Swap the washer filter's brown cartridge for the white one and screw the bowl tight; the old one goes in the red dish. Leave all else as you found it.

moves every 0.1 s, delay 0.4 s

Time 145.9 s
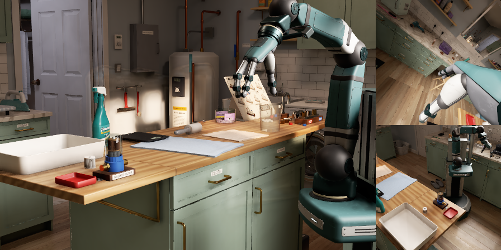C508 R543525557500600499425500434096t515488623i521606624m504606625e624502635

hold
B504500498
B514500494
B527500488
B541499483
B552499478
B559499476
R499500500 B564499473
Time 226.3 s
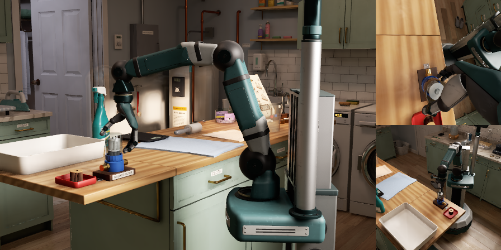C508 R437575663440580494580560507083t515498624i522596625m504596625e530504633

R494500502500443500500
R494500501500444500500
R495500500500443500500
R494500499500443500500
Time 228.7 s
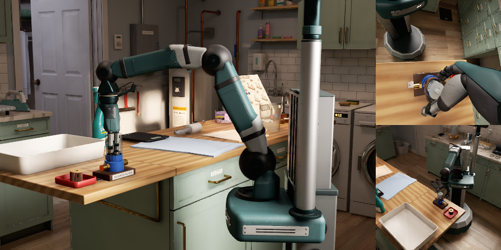C508 R437575662486580559518560422083t515498624i521596625m504596625e521507633

R501500502500477499500t500505500i500495500m500495500
Rt499500500i500495500m500495500
Ri500495500m500495500
Rt499513500i500493500m500497500
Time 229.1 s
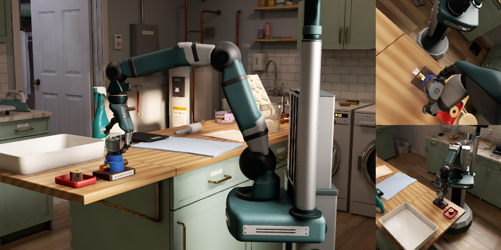C508 R437575662450580534565561455075t515502624i521592625m504592625e527505632

Rt500528498i500486500m500493499
Rt502539495i499479499m500489499
R500500500500502500500t501536495
R499501498500515500500t501537494i499477498m500486498
R498501496500530501500t502536494
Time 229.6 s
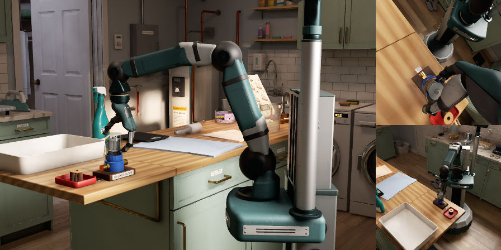C508 R438575662447580527571560464071t516502624i521588625m504588625e528505632

R496502495501544501500
R495502495501553501500
R494502496501557501500
R493502497501558502500
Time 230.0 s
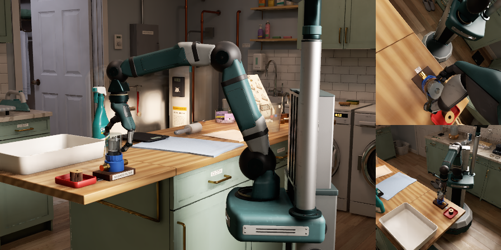C508 R437575662452581534566559454067t515506625i521588626m504589625e526505632

R493502499501558502500
R493502500501558501500
R493502502501558501500
R493502503501558501500
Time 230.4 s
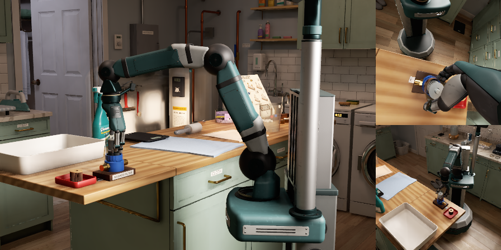C508 R437575661489580559518560422067t516506625i521588626m504589625e520508633

R494501504501558501500
R495502505500558500500
R496502506500557500500
R497501507500558500500
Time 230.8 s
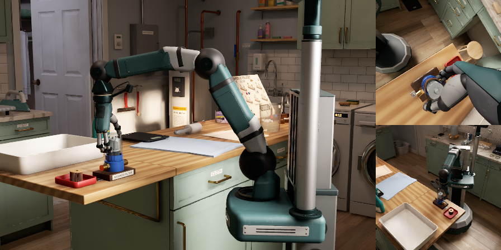C508 R436575661530580552462560430068t516506625i521588626m504589625e515510635

R499501507500558499500
R500502507499558499500
R502502507499558499500
R503501506499558499500
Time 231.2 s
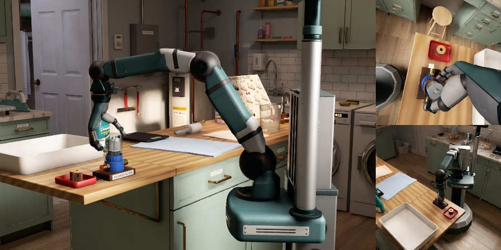C508 R436575661558580515422560481067t516506625i521588626m504589625e512512637

R504501505499558499500
R505501505499558499500
R506501503499558498500
R506501502499557498500
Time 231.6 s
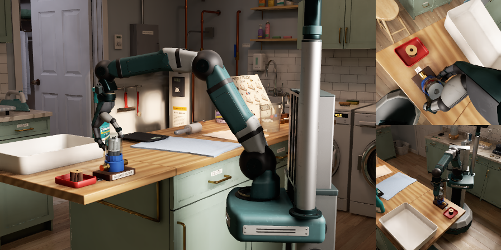C508 R435575662549581467433559544067t516506625i521587626m503588625e515511639

R507502501499557499500
R507501499499557499500
R506501497499557499500
R505501496499557499500t500536494m502486499
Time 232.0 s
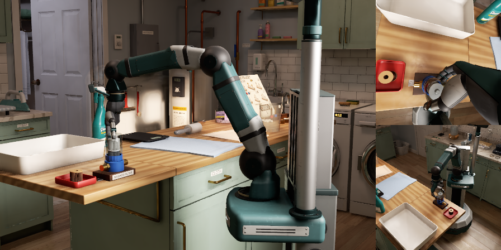C508 R436575663508580441487560579067t516506625i521587626m503589625e521508638

R504501495500557499500
R503502495500556500500
R502502495500549500500
R501501495500540501500t501528497i499483499m500489499
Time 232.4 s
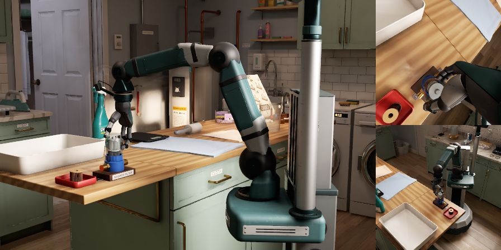C508 R436575663462580453549560563067t516506625i521588626m503589625e527505635

R500501497500523501500t500510500i499495500m500497500
Rt500499500i500502500m500501500
R499501500500498501500t500497500i500504500m500504500
R499501500500493501500t501496500i500505500m500506500
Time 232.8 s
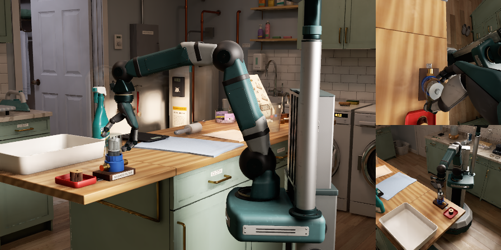C508 R437575663441580493580559509067t515505625i522587626m505588625e529504633

R499500502500482501500t500493500i500509500m500509500
R499500504500469501500i499507500m500505500
R498499505500456501500t500498500i499503500m500502500
R497500505500448500500t500501500i499499500m500499500
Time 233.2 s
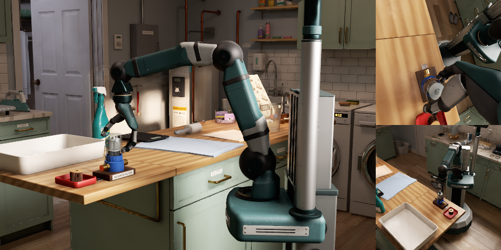C508 R437576662441580504580559494072t515502624i522589626m504590625e529504633

R496500504500444500500
R495500504500443500500
R494500503500443501500
R494500502500444501500
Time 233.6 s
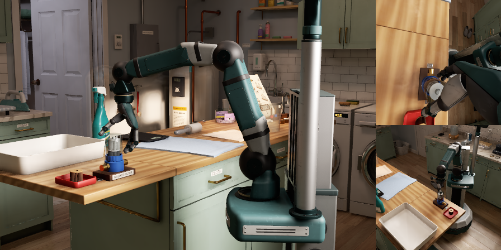C508 R437576663443580480575560526086t515496624i521598626m504597625e529505633

R494500500500444500500
R494500498500443500500
R494500497500443500500
R496500496500443500500
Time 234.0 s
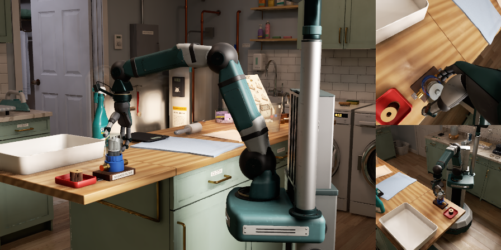C508 R436576663476580445533560573083t515498624i521596626m504596625e525506637

R496500496500443500500
R497500495500443501500
R498500495500444501500
R499500494500444500500
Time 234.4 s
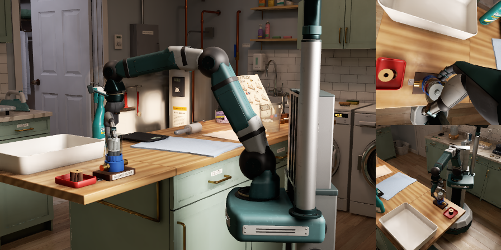C508 R435576663523580444470560574083t515498624i521596626m504596625e518510639

R500500494500444500500
R502500494500443500500
R504499494500443500500
R504500495500443499500
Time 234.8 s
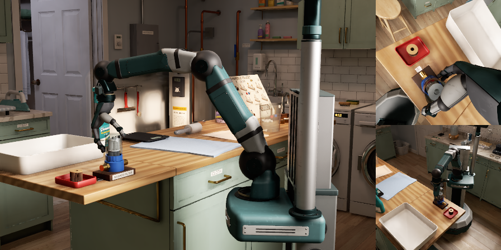C508 R435576662556580479425560528083t515498624i521596626m504596625e513512639

R504500496500443499500
R505500498500444500500
R506500498500444500500
R506499499500444500500
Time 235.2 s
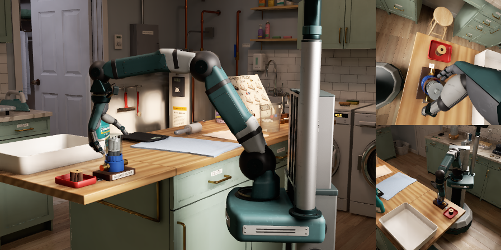C508 R436576661554580527428560464083t515498624i521596626m504596625e512512637

R506500501500443500500
R506500502500443500500
R506500503500443499500
R505499504500445499500t500505500i500496500m500495500
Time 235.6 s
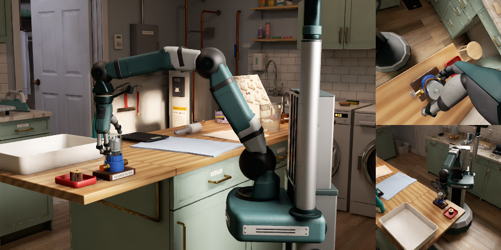C508 R437576661511580559485560422083t515498624i521596626m504596625e519508633

R503500504500451500500
R502500504500461500500t500505500m500495500
R501500502500477500500t500504500i500496500m500495500
Rt500505500m500495500
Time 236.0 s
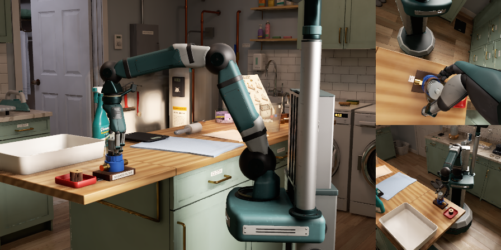C508 R437576662469580552540560431083t515498624i521596626m504596625e524506632

Rt499500500i500496500m499500500
Rt499506500i500498500m500498500
R499500500500500500500t500520499i500489500m500494499
Rt501533497i500481500m501489499
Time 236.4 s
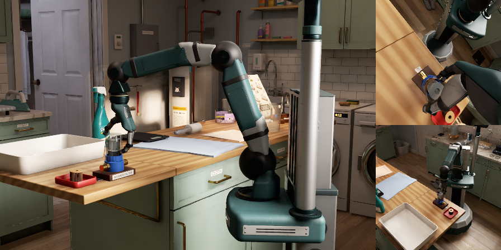C508 R437576662447580528571560463073t516503624i521592626m504591625e528505632

R500500500500502500500t501536496i499478499m500487499
R499501498500515500500t501536494i499477498m500485498
R498502497500530501500
R497502495500544501500
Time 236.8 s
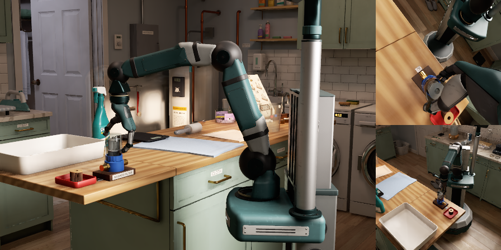C508 R437576662446580527571560464069t516505624i521589626m504590625e528505632

R495501495501553501500t502536494
R494502496501557501500
R494502497501558501500
R493501499501558502500
